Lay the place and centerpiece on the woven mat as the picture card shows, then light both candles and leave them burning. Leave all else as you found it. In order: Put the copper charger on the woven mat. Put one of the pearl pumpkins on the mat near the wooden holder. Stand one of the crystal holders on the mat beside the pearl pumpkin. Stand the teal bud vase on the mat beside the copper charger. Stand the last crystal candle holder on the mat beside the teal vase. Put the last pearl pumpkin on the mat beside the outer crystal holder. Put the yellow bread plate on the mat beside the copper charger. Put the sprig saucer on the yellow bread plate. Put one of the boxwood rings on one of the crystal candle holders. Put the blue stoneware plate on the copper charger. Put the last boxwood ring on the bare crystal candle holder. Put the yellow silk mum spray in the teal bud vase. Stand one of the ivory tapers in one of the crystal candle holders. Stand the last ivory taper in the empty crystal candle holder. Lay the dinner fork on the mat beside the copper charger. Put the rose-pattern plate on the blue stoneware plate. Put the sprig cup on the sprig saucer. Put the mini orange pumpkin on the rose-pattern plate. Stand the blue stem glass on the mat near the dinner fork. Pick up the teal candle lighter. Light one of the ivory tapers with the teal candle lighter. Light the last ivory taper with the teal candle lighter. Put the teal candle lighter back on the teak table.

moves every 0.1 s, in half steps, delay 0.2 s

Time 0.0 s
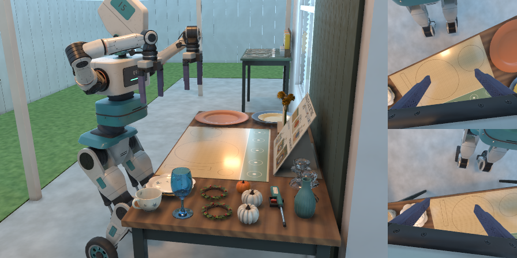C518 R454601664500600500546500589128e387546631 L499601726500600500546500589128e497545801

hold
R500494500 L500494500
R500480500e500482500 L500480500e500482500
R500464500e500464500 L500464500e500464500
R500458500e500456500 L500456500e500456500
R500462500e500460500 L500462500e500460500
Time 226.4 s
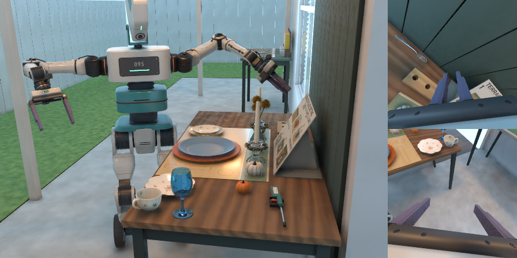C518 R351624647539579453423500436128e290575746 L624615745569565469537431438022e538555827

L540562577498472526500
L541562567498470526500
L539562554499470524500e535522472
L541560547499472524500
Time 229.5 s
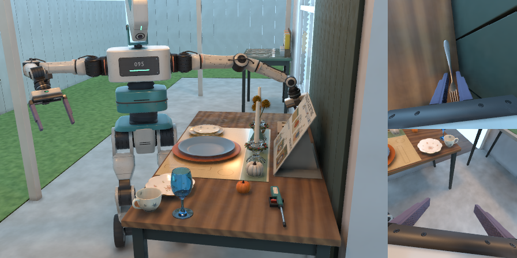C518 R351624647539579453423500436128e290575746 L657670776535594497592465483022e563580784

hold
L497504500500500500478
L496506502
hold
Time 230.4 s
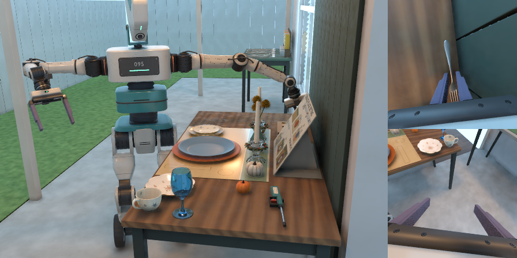C518 R351625647539579453423500436128e290575746 L656670776535594497592465484018e563580786

hold
hold
L497482500
L499460499
L500442500
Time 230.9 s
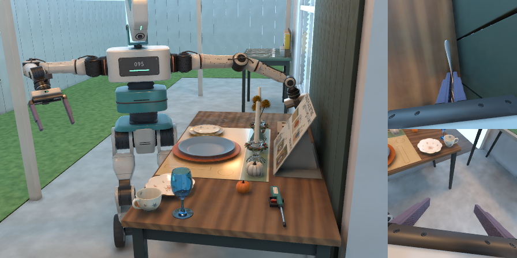C518 R351625647539579453423500436128e290575746 L656670776535594497592465483006e563579788

L496440499
L479452499501502499500
L457466495500506497500
L435478493500508494500
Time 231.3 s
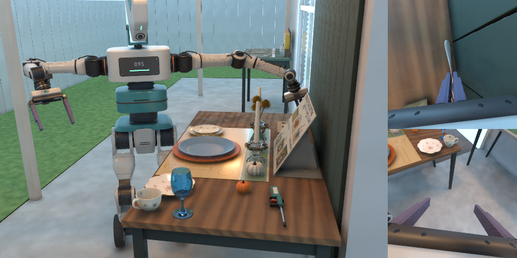C518 R351624647539579453423500436128e290575746 L655658776535594497592465483006e560575797

L416486489500508494500e459450577
L402490487498510496500e451444572
L394492487498512496500e449450565
L391492487500512494500
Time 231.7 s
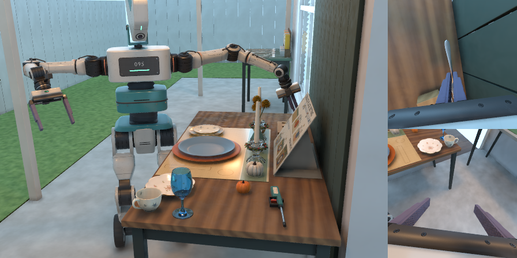C518 R351624647539579453423500436128e290575746 L640653774539592496589461478006e551564814

L391492487500510494500
L389494486498510496500
L389494486498512496500e451476539
L391498481500512497500e456490538
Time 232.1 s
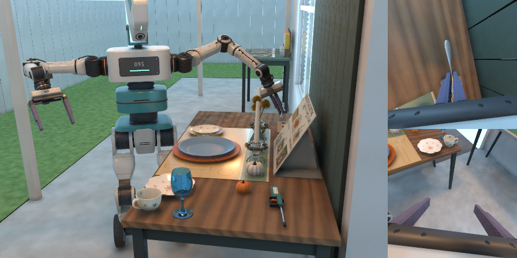C518 R351624647539579453423500436128e290575746 L620651772544590494585456471006e542556823

L392502477501512499500e465494528
L395512469501512501500e481498515
L399520459500512506500e497508506
L414524454500512508500e514516494
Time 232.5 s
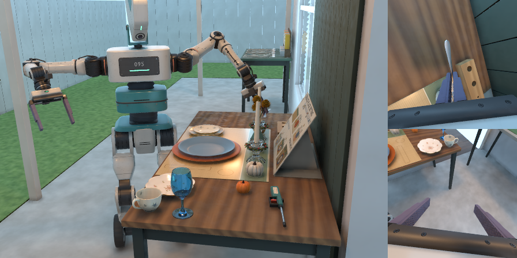C518 R351624647539579453423500436128e290575746 L596650768547588490580453464006e533552831

L432526455502510510500e527518487
L452526460502508507500
L467522465502506507500
L464520457500502508500
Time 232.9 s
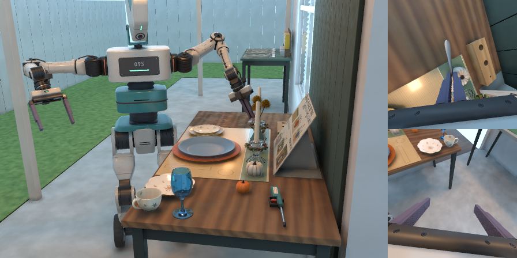C518 R351624647539579453423500436128e290575746 L577655757541590486579457456006e536556829

L453522439499500510500
L449520421500494508500
L447514411502484507500
L450506405500476506500
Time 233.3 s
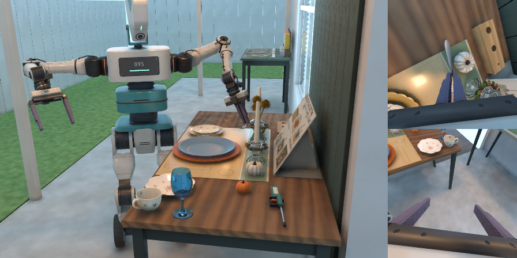C518 R351624647539579453423500436128e290575746 L568660746536592486581462456006e548562818

L454496403499472504500
L458490405499468501500
L458486405500464500500
L458486405500462500500
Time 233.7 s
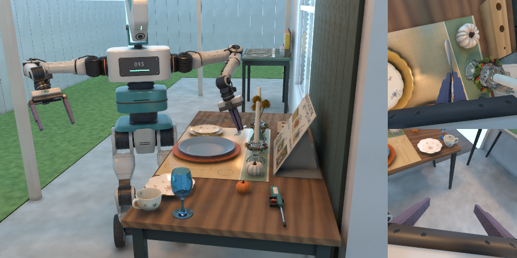C518 R351624647539579453423500436128e290575746 L557660725534594493589465472006e562573792

L460484403500462500500
L460484403497464500500e488522367
L458486405497464500500
L458486408499464499500
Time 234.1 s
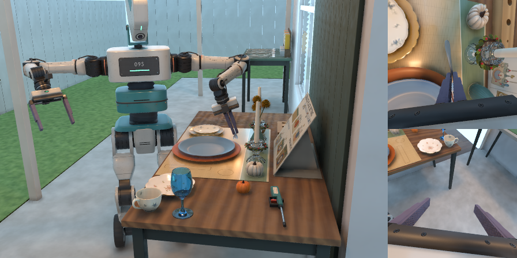C518 R351624647539579453423500436128e290575746 L548657704535594504594465498006e563581761

L454490412500464500500
L450494416497464500500
L447496422497464500500
L443500426497464500500
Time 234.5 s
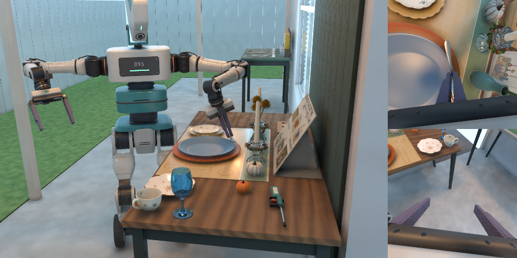C518 R351624647539579453423500436128e290575746 L539654684532594513590465525006e555584736

L442502431499462499500
L439506436500462500500e430504422
L436508439499464501500
L434510442497464500500
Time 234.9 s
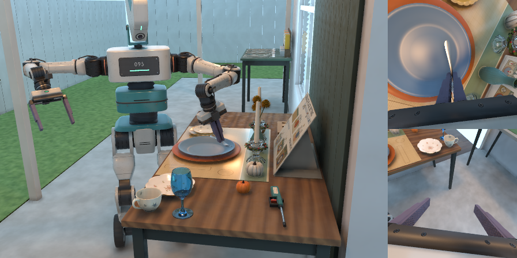C518 R351624647539579453423500436128e290575746 L526654668528594522579465550006e541586718

L434512445497464500500
L435512446494464500500
L439512448492464503500
L445510450489464506500
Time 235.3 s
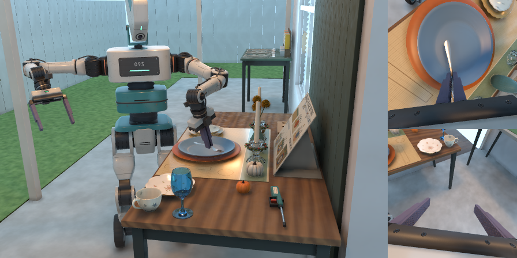C518 R351624647539579453423500436128e290575746 L512657656520594528563466570006e524588705

L449510454486466506500
L454512456483468506500
L459510459482468507500
L465508464480470509500
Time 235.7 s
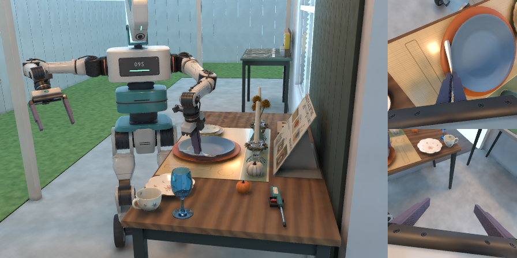C518 R351624647539579453423500436128e290575746 L500659645509597524543474587006e513589701

L472506468478474509500
L481504476480480506500e529504511
L487504485487486505500e520500508
L491502492493494504500
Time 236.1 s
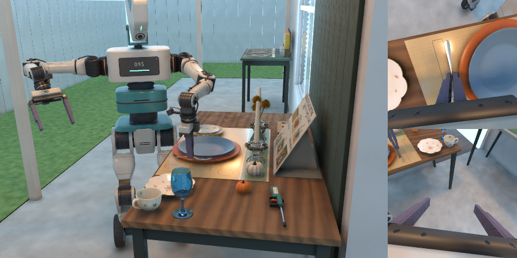C518 R351624647539579453423500436128e290575746 L493661637500599510524490597006e516591702

L498500496497498503500
hold
hold
L499512501
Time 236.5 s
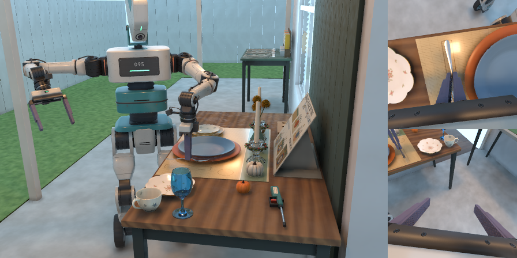C518 R351624647539579453423500436128e290575746 L492661636497600506519495598006e518591703

L500524503
L501528501
L501526499
L500522500
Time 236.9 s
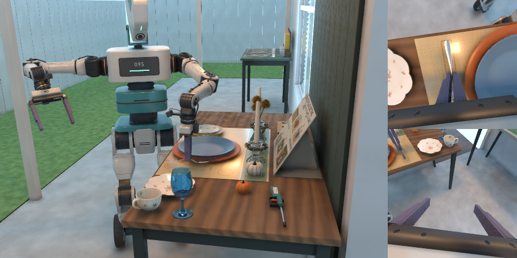C518 R351624647539579453423500436128e290575746 L492665636497600506520495598006e517593703

L500516500500500500514
hold
hold
hold
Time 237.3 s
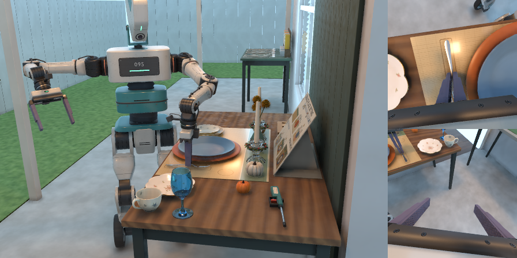C518 R351624647539579453423500436128e290575746 L492669636497600506520495598006e516595703

hold
hold
hold
hold
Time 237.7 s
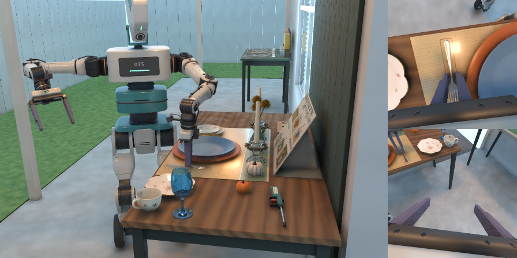C518 R351624647539579453423500436128e290575746 L492669636497600506520495598020e516595703

hold
hold
hold
L501498499
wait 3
L500480500
L503456497499498499500
L511444497493494502500
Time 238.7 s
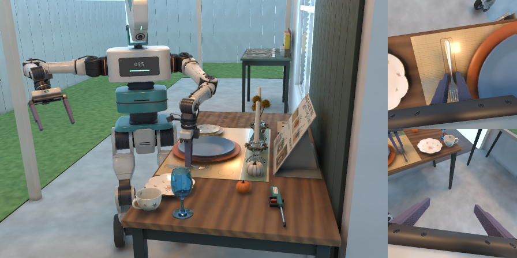C518 R351624647539579453423500436128e290575746 L492668636497600506520495598020e517594703

L521446498486490506500
L532444498479484510500
L538442498473480513500e585486550
L541440498471480513500
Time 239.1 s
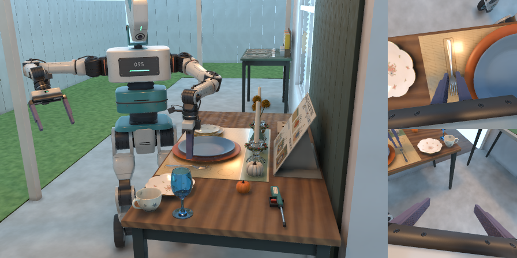C518 R351624647539579453423500436128e290575746 L495656635495600498514503599020e528590708

L541440498471480513500
L542440499473480513500
L544438500475478515500
L545436507475476518500
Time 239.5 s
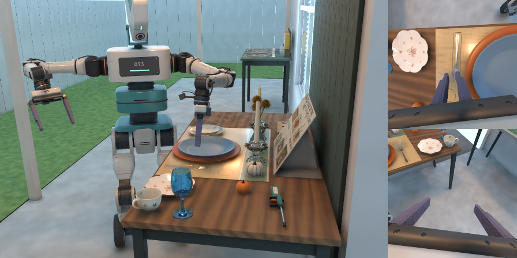C518 R351624647539579453423500436128e290575746 L504643635487596474497526597020e544588722

L546434513478476517500
L547434520479476519500
L547434526482476522500
L547436534488476524500
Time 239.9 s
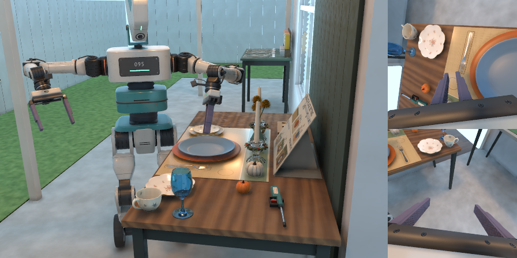C518 R351624647539579453423500436128e290575746 L514628637483587454476541588020e555587737

L546436539491476527500e532474577
L546438544492476528500
L545438548495476528500
L545442551498476528500
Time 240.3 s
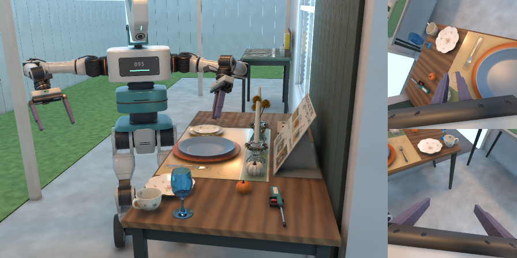C518 R351624647539579453423500436128e290575746 L525614645477578442452543577020e562582755

L545442551498478528500
L544440553496478530500
L541438553496478530500
L535438556496478530500
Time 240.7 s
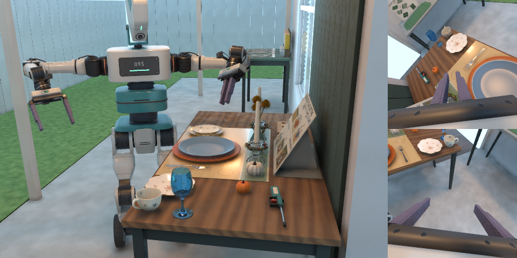C518 R351624647539579453423500436128e290575746 L534601656472570435431532565020e564576773

L528438560494478530500
L520436566492480531500
L512434569489482531500e474480594
L499434571488484530500e467490596
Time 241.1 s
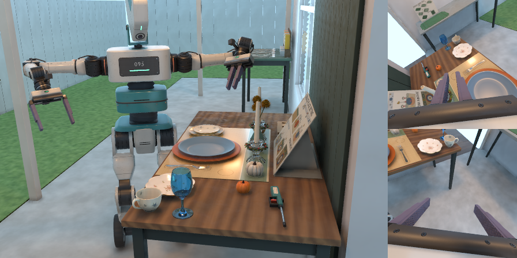C518 R351624647539579453423500436128e290575746 L541587669469560427415517550020e562570792

L489440570486486526500e462498589
L486454556491490519500
L488470536493494513500
L492486514496498507500
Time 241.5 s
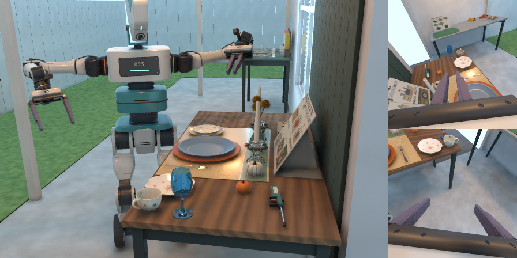C518 R351624647539579453423500436128e290575746 L541573684467546418408503539020e554568811

L497496503
hold
hold
L500500500 B500500499
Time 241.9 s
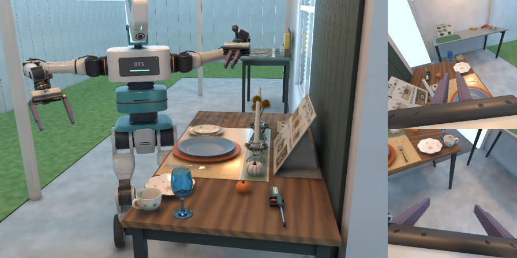C518 R351624647539579453423500436128e290575746 L539570687467543416407500537020e552569814

B500500490
B500500474
R497500500 L499500499 B500500457
R496500502 B500500444
L499500499 B500500437
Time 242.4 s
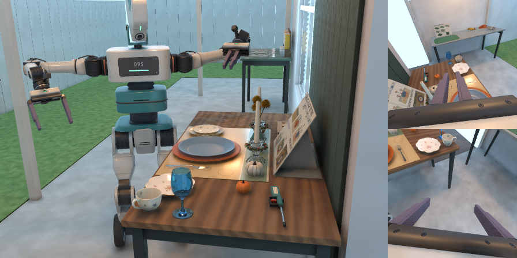C518 R344624651537579451420500441128e288575756 L535570682462543418409500542020e555569804

L499500499 B500500437
B500500442
B500500453
B500500468
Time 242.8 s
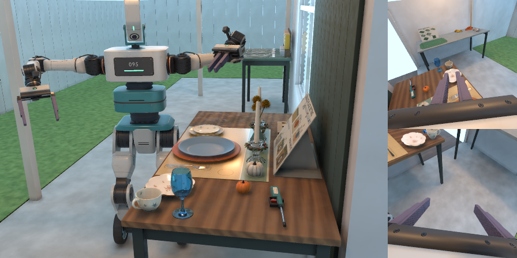C518 R322624669527579444410500457128e287575783 L514570663447543426419500558020e558569779

R501500499 L501500501 B500500486
R503500497 L503500503 B505500498
B516500502
B528500501
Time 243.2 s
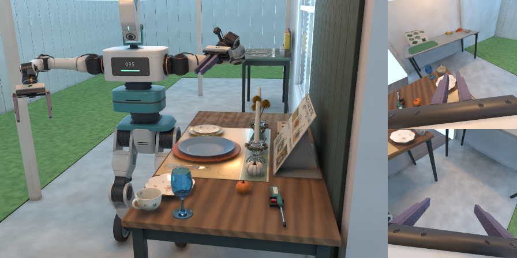C518 R313624678522579442407500464128e287575790 L505570656442543431424500564020e557569771

B539500500
B548500500
B556500501
B561500501
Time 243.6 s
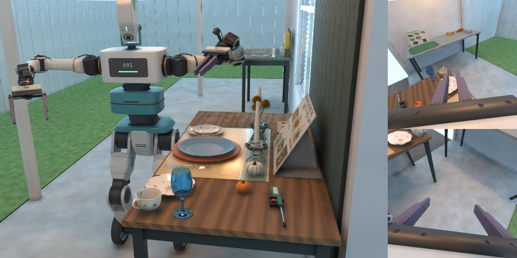C518 R311624664522579442407500464128e284575774 L503570643442543431423500564020e554569756

B564500500
B564500500
B562500501
B557500501
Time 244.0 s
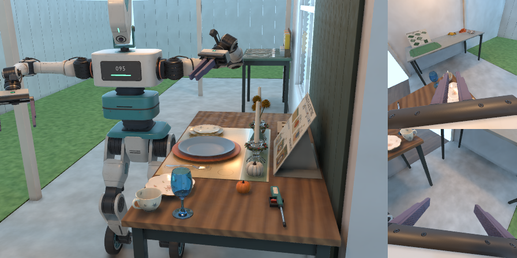C518 R306624637523579443407500464128e279575746 L498570616442543431423500564020e549569729

L501500501 B551500500
B542500500
B532500500
B521500500
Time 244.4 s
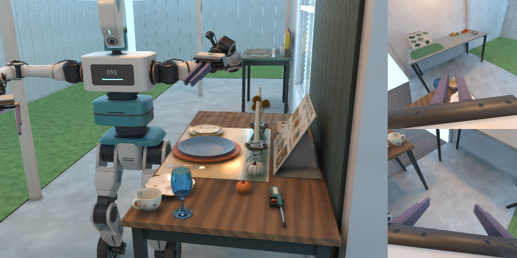C518 R302625613523579443407500463128e275575724 L494571592442543431423500564020e545569706

B510500500
B502500503
B499500508
B499500515
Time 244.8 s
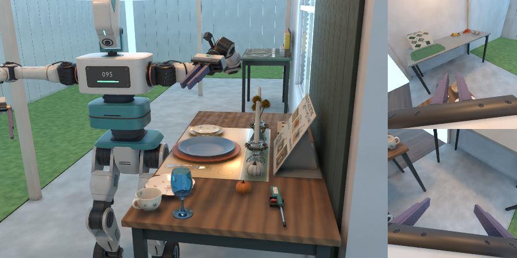C518 R301625605523579443407500463128e274575717 L492571585442543431423500564020e544569701

B500500521
R501500499 B501500528
L501500501 B501500534
R501500499 B500500540
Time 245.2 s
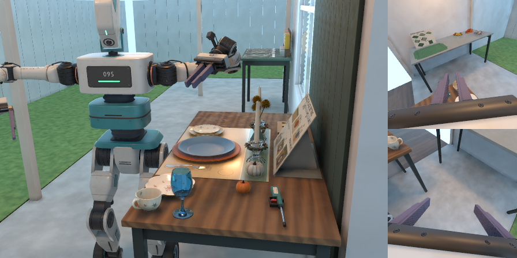C518 R306624600526579444409500459128e273575709 L499570590446543428420500560020e544569710

B500500546
B500500551
B500500556
B500500561
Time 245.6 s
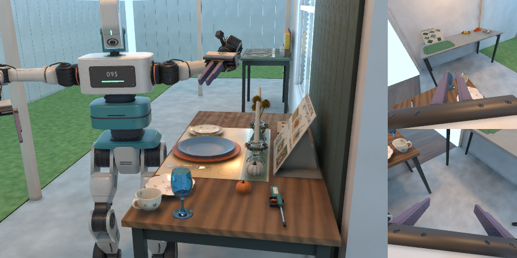C518 R321624587533579448415500447128e274575690 L513570602456543421413500549020e542569728

L501500501500498500500 B500500566
R501500499 B500500569
B500500573
L500500500 B500500576
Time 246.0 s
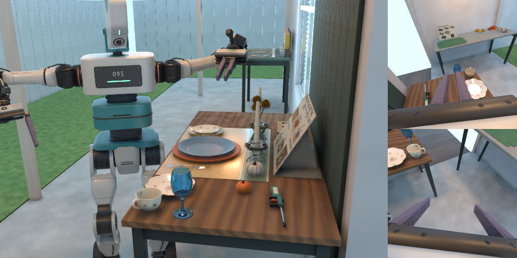C518 R345624571542579455427500432128e280575663 L531570623472543414405500531020e535569754

B500500579
B500500581
R501500501 B500500582
B500500583
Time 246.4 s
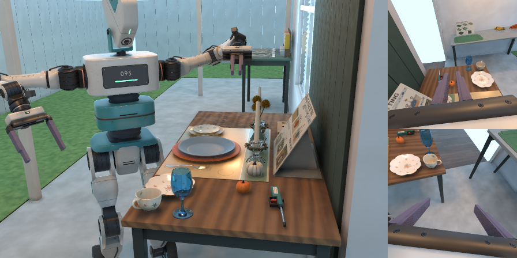C518 R379624560551579466445500417128e294575632 L547570654493543410400500507020e520569782

B500500584
B500500584
B500500583
B500500582
